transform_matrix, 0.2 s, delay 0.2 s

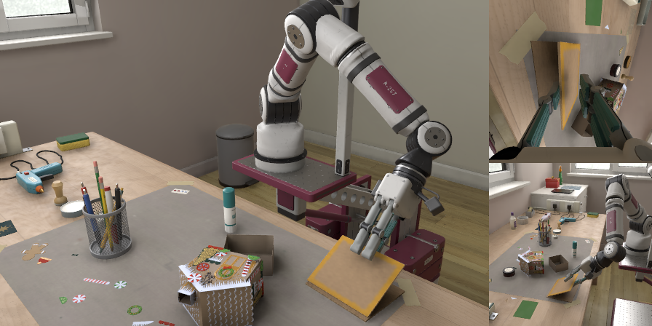R 604 538 67, 71 -1 -71, 71 -1 71, 30. Camera 1240 943 546, -59 -71 -37, -76 65 -4
matrix: 0.011 0.707 0.707 0.604 1.000 -0.006 -0.010 0.538 -0.003 0.707 -0.707 0.067; gripper: 0.030

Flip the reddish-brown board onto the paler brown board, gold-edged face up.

matrix: 0.011 0.707 0.707 0.584 1.000 -0.005 -0.011 0.538 -0.004 0.707 -0.707 0.041
